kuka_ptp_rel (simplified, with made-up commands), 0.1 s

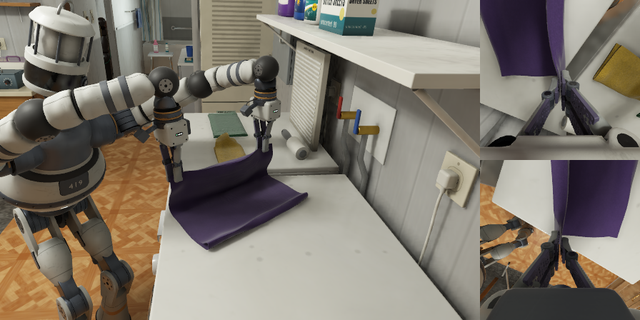R joints 149 -13 81 45 -57 -98 -20, 452 92 965, 5 4 -100, 98 -20 4, 3. L joints 152 40 66 50 -71 -106 85, 512 387 964, 2 2 -100, -98 20 -1, 2. Torso joints 352. Camera 1033 -398 1375, -55 71 -44, 78 62 3

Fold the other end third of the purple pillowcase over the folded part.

R: PTP_REL {A1 -2.08, A2 2.46, A3 0.58, A4 1.10, A5 -1.00, A6 3.22, A7 -1.46}
R: GRIP(5.1)
L: PTP_REL {A1 -1.68, A2 -1.07, A3 1.21, A4 0.77, A5 -3.30, A6 2.60, A7 1.57}
L: GRIP(0.9)
